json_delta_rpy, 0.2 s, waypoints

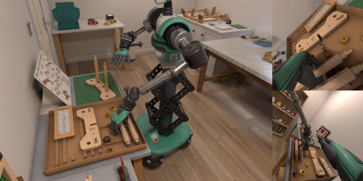R 343 235 228, 12 45 -88, 23 85 47, 29, tips 56 104 74, 27 143 97, 5 153 102, -18 145 98, -39 121 88. L 377 532 31, -16 -4 -99, -96 -21 17, 34, tips 14 -23 125, 21 -71 126, 4 -72 126, -13 -72 122, -27 -74 110. Base. Camera 382 1293 750, -9 -84 -54, -99 11 0

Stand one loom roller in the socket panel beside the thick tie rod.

{"right": {"position": {"x": -0.3, "y": 0.7, "z": -0.7}, "rotation": {"roll": -0.2, "pitch": -0.3, "yaw": -0.1}, "thumb": {"thumb_x": 0.4, "thumb_y": 0.2, "thumb_z": 0.1}, "index": {"index_x": 0.1, "index_y": 0.1, "index_z": -0.1}, "ring": {"ring_x": 0.2, "ring_y": -0.1, "ring_z": -0.2}, "little": {"little_x": -1.0, "little_y": 1.9, "little_z": -2.8}}, "left": {"position": {"x": 0.0, "y": 0.1, "z": 0.3}, "grip": 0.12, "thumb": {"thumb_x": 1.0, "thumb_y": -3.9, "thumb_z": -0.7}, "index": {"index_x": 0.0, "index_y": 6.3, "index_z": 0.0}, "middle": {"middle_x": 0.0, "middle_y": 5.8, "middle_z": 0.0}, "ring": {"ring_x": 0.0, "ring_y": 10.6, "ring_z": 0.0}, "little": {"little_x": -0.1, "little_y": 9.0, "little_z": 0.0}}, "base": {"forward": 0.8, "left": -0.1, "turn_left": 0.0}}
